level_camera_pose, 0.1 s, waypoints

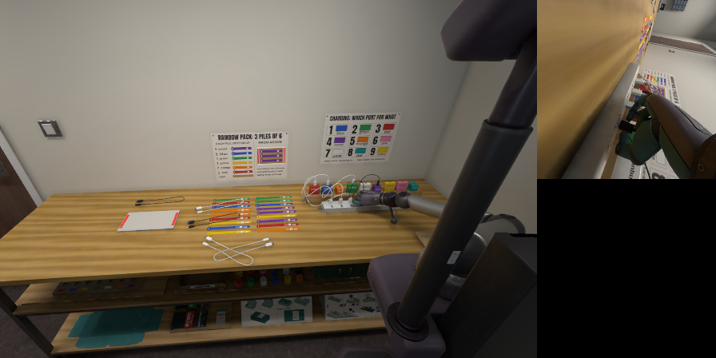R 479 778 1067, -10 49 87, -99 -2 -10, 12, tips 18 28 107, 18 66 108, 7 44 65, -10 42 58, -22 41 52. Base. Camera 823, 0 52 85, 100 0 0
R620694517490549587401498490012t500500500i500500500m500500500r500500500l500500500 B500500500

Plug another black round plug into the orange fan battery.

R620694517490549587401498490010i499499500m500499507r500498506l501499505 B500500499
